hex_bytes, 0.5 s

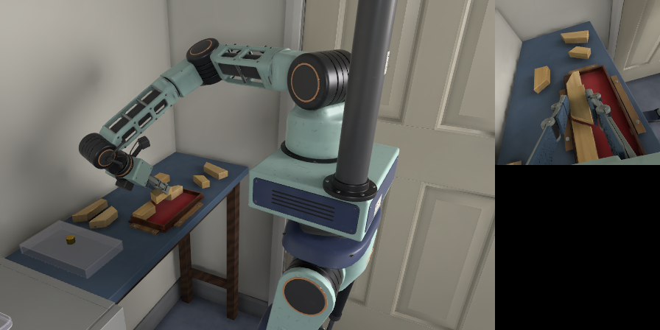R -255 550 1017, 31 69 66, 91 0 -42, 35. Base. Camera 625, 1 42 91, 100 -2 0

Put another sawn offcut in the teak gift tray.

7927FE8607EC7FF7EBD34800800800
